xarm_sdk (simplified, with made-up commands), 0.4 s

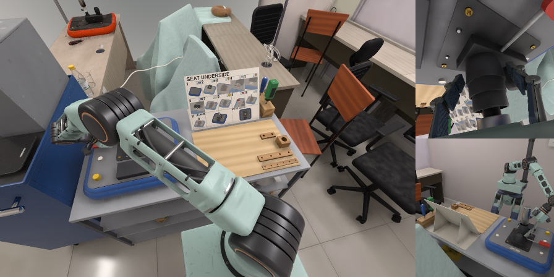R 579 356 130, 46 -45 -77, 70 71 0, 90. Base. Camera -6 118 770, 61 -14 -78, -23 -97 0
arm.set_servo_cartesian([578.9, 355.7, 129.7, -179.8, 39.9, 135.7])
arm.set_gripper_position(551)
base.move(0.0, 0.0, 0.0)

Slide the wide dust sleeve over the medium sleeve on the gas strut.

arm.set_servo_cartesian([545.1, 384.1, 173.0, -179.9, 39.8, 135.7])
base.move(0.1, 0.1, 0.0)
